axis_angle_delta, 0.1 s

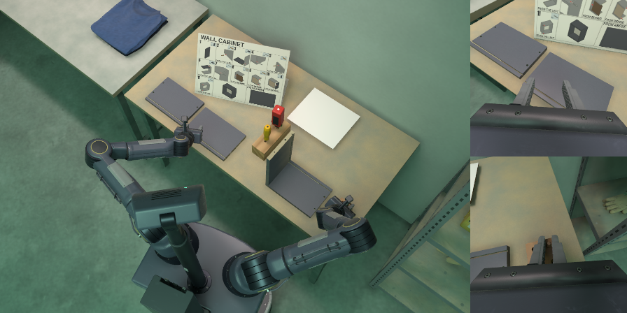R 522 -397 64, 68 -29 -67, -39 -92 0, 11. L 560 331 129, 74 20 -64, 26 -97 0, 50. Base. Camera -284 -342 1924, 39 22 -89, 42 -91 -4

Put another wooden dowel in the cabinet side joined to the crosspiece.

right position: -0.1 0.0 0.1; rotation: 0.82 -0.51 -0.25 0.1; gripper: 0.0
left position: 0.0 0.0 0.0; rotation: 0.07 1.00 0.03 0.1
